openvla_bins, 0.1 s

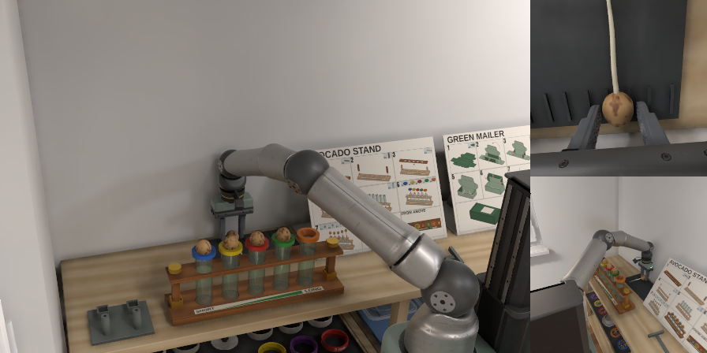R -95 165 1794, -3 89 45, -94 12 -31, 43. Base. Camera 985, 3 -89 -45

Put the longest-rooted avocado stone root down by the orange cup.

128 128 128 128 128 128 90 128 128 128
